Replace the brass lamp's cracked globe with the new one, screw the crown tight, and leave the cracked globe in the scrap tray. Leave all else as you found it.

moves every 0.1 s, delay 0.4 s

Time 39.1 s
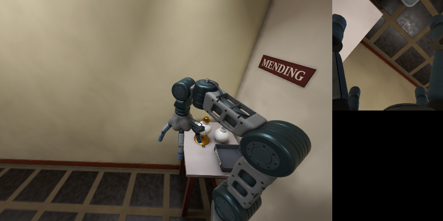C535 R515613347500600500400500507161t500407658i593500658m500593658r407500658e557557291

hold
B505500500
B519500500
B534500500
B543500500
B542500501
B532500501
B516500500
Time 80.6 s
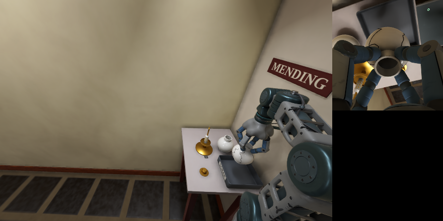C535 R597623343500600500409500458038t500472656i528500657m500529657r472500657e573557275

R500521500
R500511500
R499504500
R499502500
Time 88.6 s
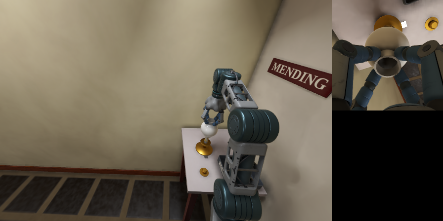C535 R564616383500600501408500462037t500472656i528500656m500528657r472500656e559561311

R501506498
R500503496499500500500
R499501497498500500500t500514494m500475487
R500502502496500501500
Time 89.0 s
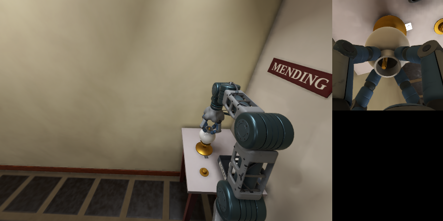C535 R564628382500600508408503462037t500472656i528500656m500528657r472500656e560559305

R501503506495500501500
R501504507494500501500
R501503506496500501500
hold
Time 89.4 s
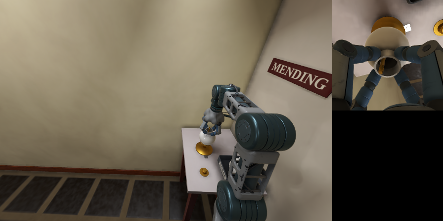C535 R564630381500600507407503462037t500472656i528500656m500528657r472500656e560559305

hold
hold
hold
Re505501500
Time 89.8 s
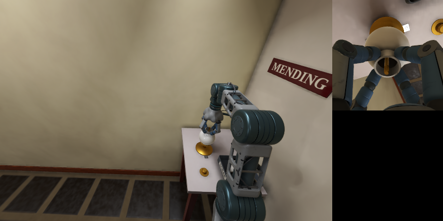C535 R564631383499600500407499462037t500472656i528500656m500528656r472500656e561561311

hold
Rt500511496i481500492m500481491r518500492e508502500
Rt500504499i494500498m500493498r506500498
R500501500t500499500i501500500m500501500r499500500
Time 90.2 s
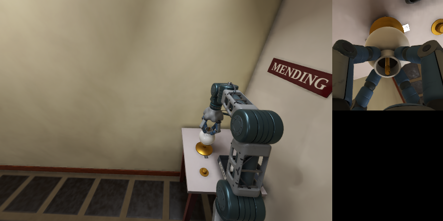C535 R564631383499600499407498462037t500472656i528500656m500528656r472500656e561561312

Rt500497500i503500500m500503500r497500500
R500499500t500495500i505500500m500505500r495500500
R500494500t500490500i510500500m500510500r491500500
R500487500t500492501r491500501
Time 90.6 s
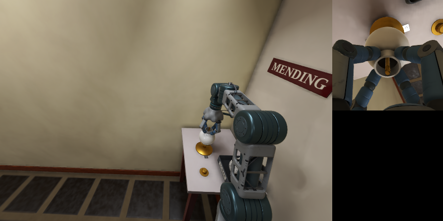C535 R564631383499600499407498462039t500471656i529500657m500529657r471500656e563562312

R500476500500500499500i506500501r494500501
R499468500499499499500
R497469494499497498500e509503500
R497476486500494498500e513501492
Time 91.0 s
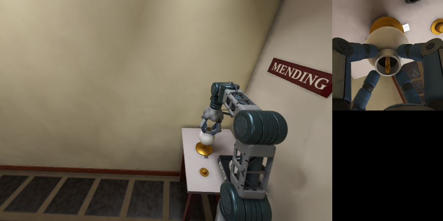C535 R564629383498600499407498462053t500463656i536500657m500536657r465500656e564562311

R497487473500492498500e514497479
R490497462499490499500e515494470
R488501453499489499500e518495465
R489503448499489500500
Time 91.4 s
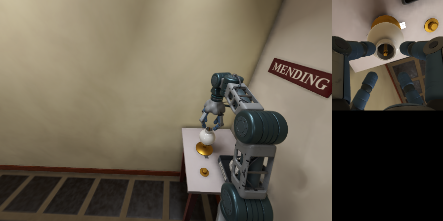C535 R563617381501600499409500459060t500461657i540500658m500540657r461500657e565562312

R488510447499489501500
R487517450499488501500
R491526458499489501500
R492533468498489502500t500503500i496500499m500498500r503500500
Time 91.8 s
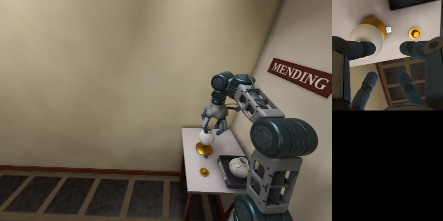C535 R560614366504600500416503447061t500461657i540500658m500540657r461500657e571561301

R494543478498489502500t500504500i494500500m500496500r505500500e497536489
R496550486498489502500t500504500e491546488
R497555492499489502500t500504500m500496500r504500500e488553492
R498555497500489502500t500501500i498500500m500499500r501500500e488554494
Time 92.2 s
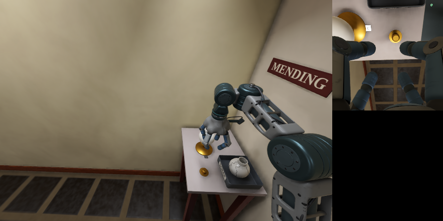C535 R555621347504600501425504434060t500461657i540500658m500540657r461500657e577564290

R500551499500490502500t500505498i490500497m500491498r509500497e490550495
R500544499500492502500t500501500i497500499m500499500r502500499e493544498
R500533500500495502500t500506499i490500497m500491498r510500497
R500521501t500498501i505500501m500502501r496500501
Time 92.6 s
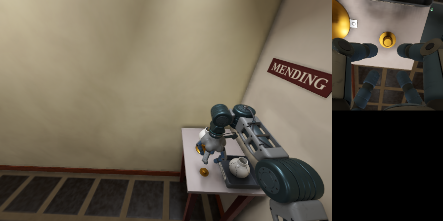C535 R554642342502600500437501422051t500466657i534500658m500536657r466500657e575583286

R501509500501499500500t500498501r496500502
R501503500
hold
hold
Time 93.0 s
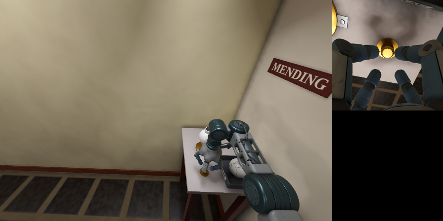C535 R554659342500600499445499416042t500470656i527500656m500530656r472500655e571601285

hold
R499499500499500501500
R497497501
R495495501498499502500
R492493502497499504500
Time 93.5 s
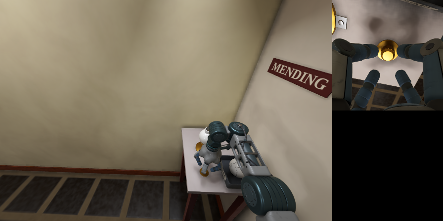C535 R554660342500600500446500416048t500467657i533500657m500533657r467500658e571604285

R490492503496498505500
R488490504496498506500e504478503
R487488504496498506500e503474500
R487488504497498506500e504473504
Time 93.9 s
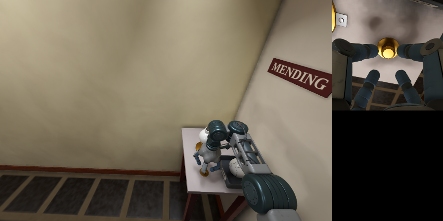C535 R553659342498600498446498416048t500467657i534500657m500533657r467500658e572602286

R487489506498498506500e503471504
R487490506498498506500e503469503
R488491505499498506500e504470502
R491494505500498504500e502470501
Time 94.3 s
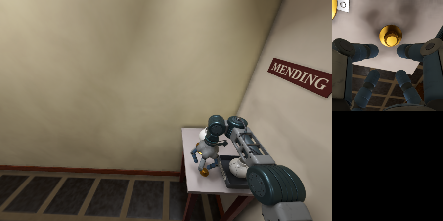C535 R548655343490599492449488415048t500467657i534500657m500533657r467500658e574592289

R494497504501498503500e502471497
R497499503502497501500e500473498
R501503501503497499500e499475495
R504506500504497497500e498475493
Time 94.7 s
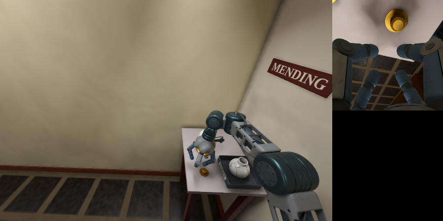C535 R542651345482598489453481414048t500467657i534500657m500533657r467500658e575580290

R508509497504496496500e498480493
R511510496504496495500e498484493
R514511494504496494500
R515511493504496493500
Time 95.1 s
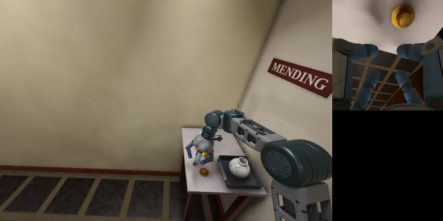C535 R540651347480597490457482411048t500466657i534500657m500533657r467500658e576569290

R515510492504496493500
R514509493503496493500
R512508494502496494500
R510506495502497495500
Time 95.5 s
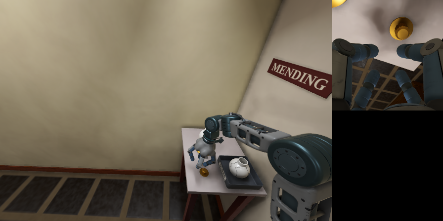C535 R545656346487599495462490408048t500466657i534500657m500533657r467500658e575562287

R508504496501498496500
R504502498
R501501499500499499500
hold
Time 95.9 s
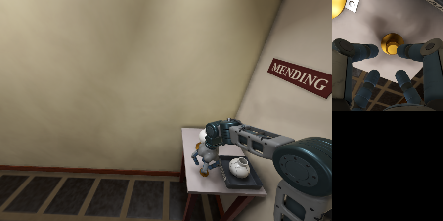C535 R551660343496600499467497406048t500466657i534500657m500533657r467500658e574562283

Re500491503
hold
hold
R500503501
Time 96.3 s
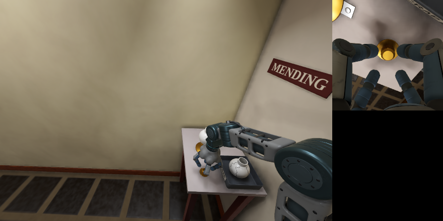C535 R554661342500600500469500405048t500466657i534500657m500533657r467500658e574561282

R500507501
R500514501
R500521500t500501500r502500500
R500521500t500512500i489500500m500489500r512500500
R500515500
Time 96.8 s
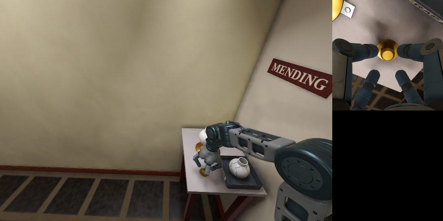C535 R553661342500600500469500405048t500466657i534500657m500533657r467500658e574561282

R500508500t500510500i489500500m500489500r506500500
Ri496500500m500496500r505500500
Rm500499500r503500499
Rt500506497i492500496m500492496r511500495
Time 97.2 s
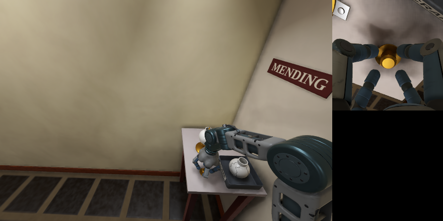C535 R553669342500600499469499405044t500469658i532500657m500532657r469500658e573563286

Rt500511494i484500492m500484492r517500491
Rt500508496i487500494m500487494r513500494
Rr511500495
Rt500508496i486500493m500486493r514500493
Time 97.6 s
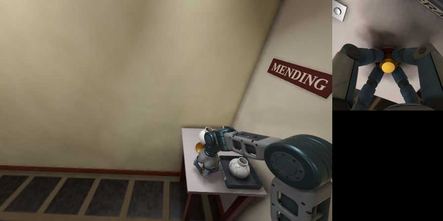C535 R553671342500600500469500405026t500478658i523500657m500523657r478500658e572563287

Rt500509496m500485493
Ri485500493
Rr515500493
hold
R500498500
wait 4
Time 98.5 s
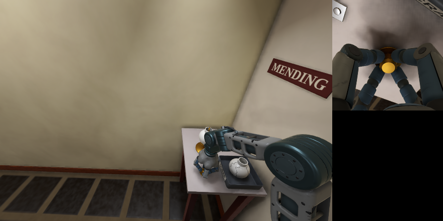C535 R553671342500600500469500405023t500480656i522500656m500522656r480500656e572563287

R500497500
R500492500
R500486500
R500475500
R500462500500499500500t500510495i484500492m501484491
R500452500500497500500t500511494i482500491m501481490r518500491
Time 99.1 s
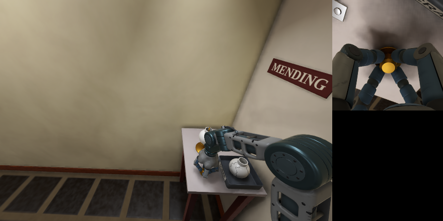C535 R554670342500600500469500405023t500480656i522500656m500522656r480500656e573563286

R500447500500495500500t500513493i480500489m501479488r520500489
R500445501500493500500t500514493i478500488m501477488r522500488
R500445501500492500500t500514493i477500487m501476487r523500487
R501446505499492500500m501476487
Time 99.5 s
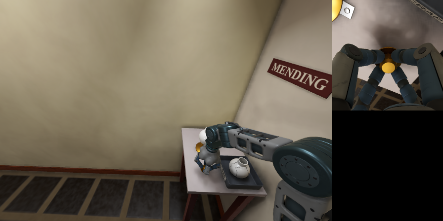C535 R554660342500600500469500405023t500480656i522500656m500522656r480500656e574561282

R502449511499491500500m501476487
R505456521500491499500m501476486
R507465529500491500500
R508478535499492500500
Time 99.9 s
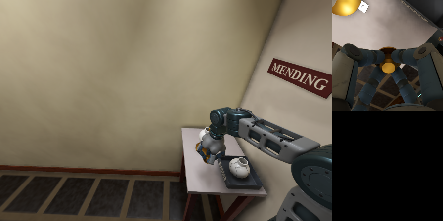C535 R554638342500600501478501402022t500480656i521500656m500521656r480500656e577558275

R511488539499493500500
R511493541500494500500e487503537
R510496543501494500500e481500538
R509499544501494500500e479500538
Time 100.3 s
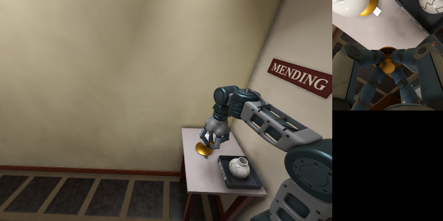C535 R556619350500600500491500400022t500480656i521500656m500521656r480500656e576558281

R508502538501495500500e480501535
R508503531501497500500e480502530
R506502524500498500500e486504526
R505503518e499506520
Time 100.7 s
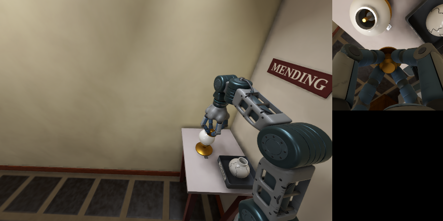C535 R560615367500600500500500400022t500480656i521500656m500521656r481500656e570560297

R504503511e507506512
Re506503505
Ri477501487m501476487r523501487
R499499500501500500500i477501487m501476487
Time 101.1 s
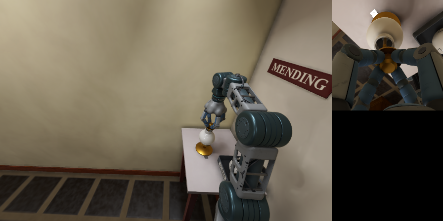C535 R563617380500600499506499400022t500480656i521500656m500521656r480500656e563561310

Ri477501487m501476487
Ri477501487m501476486r523501487
Ri477501487m501476486r523501487
Ri477501487m501476486r523501487
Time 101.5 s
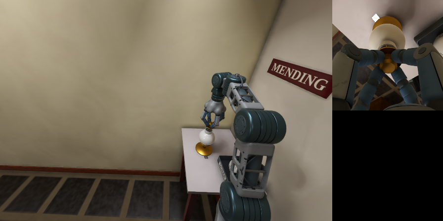C535 R564618383500600499506499400022t500480656i521500656m500521656r480500656e564562313

R500500499i477501487m501476486r523501487
R500501499i477501487m501476486r523501487
Ri477501487m501476486r523501487
Ri477501487m502476486r523501487
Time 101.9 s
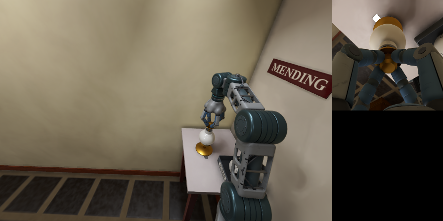C535 R564618383500600500506500400022t500480656i521500656m500521656r480500656e565562313

Ri477501487m502476486r523501487
Ri477501487m502476486r523501487
Ri477501487m502476486r523501487
R500503500i477501487m502476486r523501487e507504502
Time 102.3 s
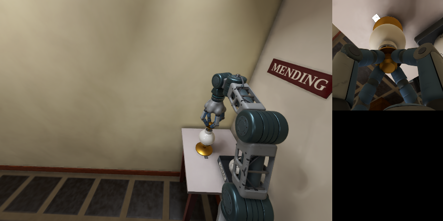C535 R564619383500600500506500400022t500480656i521500656m500521656r480500656e566562313

R499507500i477501487m502476486r523501487e515508503
R500508499i477501487m502476486r523501487
R499506498i477501487m502476486r523501487
R499505499i477501487m502476486r523501487
R500505500i477501487m502476486r523501487
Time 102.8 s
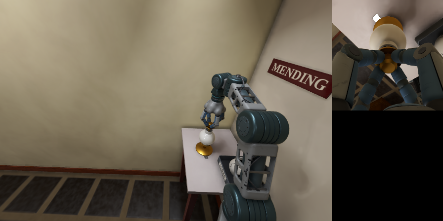C535 R564619383500600500506500400022t500480656i521500656m500521656r480500656e567563313

R501506500i477501487m502476486r523501487
R500506499500501501500i477501487m502476486r523501487
R500504499500508500500i477501487m502476486r523501487
R500502500500517500500i477501487m502476487r522501488
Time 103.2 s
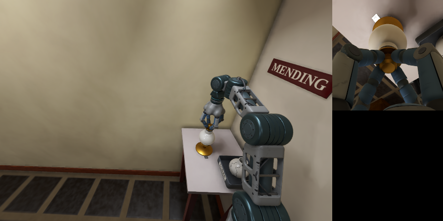C535 R564622383500600500506500400022t500480656i521500656m500521656r480500656e572566314

R500502500500529500500i477501487m502476487r522501488
R500502500499539500500i477501487m502476487r522501488
R500502500499547500500i477501487m502476487r522501488
R500502500499552500500i477501487m502476487r522501488
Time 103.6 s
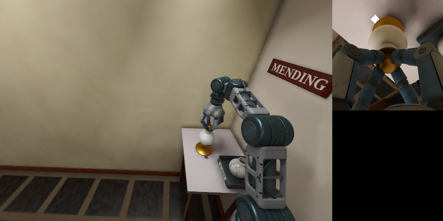C535 R564624383500600500498500400022t500480656i521500656m500521656r481500656e573568314

R500502500500555500500i477501487m502476487r522501488e499504497
R500502500500555500500i477501487m502476487r522501488
R500502500499555500500i477501487m502476487r522501488
R500502501499555500500i477501487m502476486r523501487
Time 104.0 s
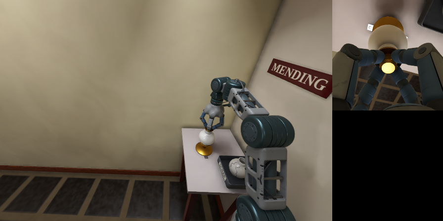C535 R564624383500600500443500418022t500480656i521500656m500521656r481500656e572567313

R500502500500555500500i477501487m502476487r522501488
R500502500500555500500i476501487m502476487r522501488
R500502500499556500500i477501487m502476487r522501488
R500502500500555500500i477501487m502476487r522501488e489501506
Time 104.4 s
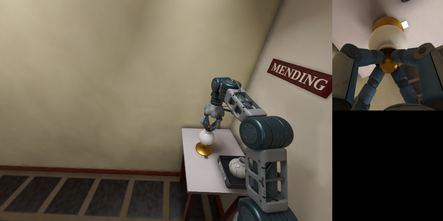C535 R565624383500600500401500483022t500480656i521500656m500521656r481500656e571567312

R500502500500555500500i477501487m502476487r522501488
R499502500500555500500i476501487m502476487r522501488
R499502501499555500500i477501487m502476487r522501488
R500502501499555500500i477501487m502476487r522501488
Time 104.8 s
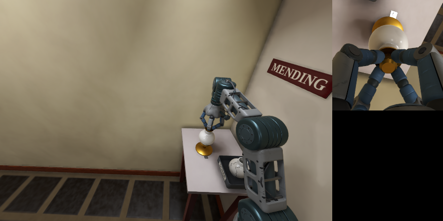C535 R565624383500600500419500559022t500480656i521500656m500521656r481500656e569568313

R500502501499555500500i477501487m502476487r522501488
R500502500499555499500i477501487m502476487r522501488
R499502500499555499500i477501487m503476487r522501488
R499502501500555500500i477501487m503476487r522501488
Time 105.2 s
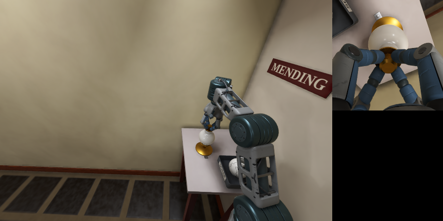C535 R565624383499600500485500599022t500480656i521500656m500521656r481500656e565568316

R500502501500555500500i477501487m503476487r522501488e494502507
R499502501499555500500i477501487m503476487r522501488e498501502
R500502501499555500500i477501487m503476487r522501488e499500501
R500502500500555500500i477501487m503476486r522501487e500501501
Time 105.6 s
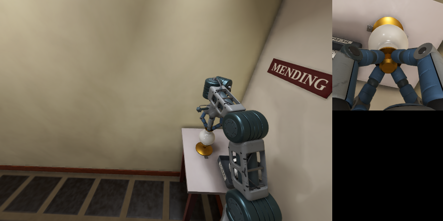C535 R565624383500600500561500580022t500480656i521500656m500521656r480500656e560568320

R500502500500555500500i477501487m503476486r522501488e500502502
R500501501500555500500i477501487m503476486r522501488e501501501
R500501501499556500500i476501487m503476487r522501488e500501501
R500502500499555500500i477501487m503476486r522501488e500501501
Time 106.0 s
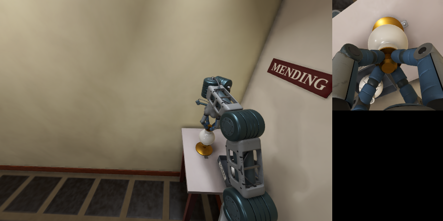C535 R564624383500600500599500512022t500480656i521500656m500521656r481500656e559568321

R500502501500555500500i477501487m503476486r522501488e500502501
R500501500500554500500i477501487m503476486r522501488e500502501
R500501500500546500500i477501487m503476486r522501488e500502501
R500501500500535500500i476501487m503476487r522501488
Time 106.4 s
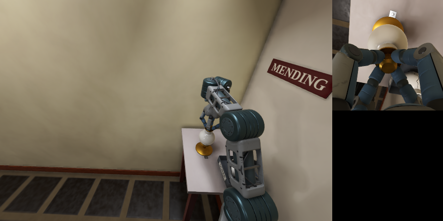C535 R564624383500600500578500437022t500480656i521500656m500521656r481500656e558568321

R500501500500520500500i476501487m503476486r522501488e500501501
R499501500499508500500i476501487m503476486r522501488
Rt501514493i476501487m503476486r522501488
Rt501514493i476501487m503476487r522501488
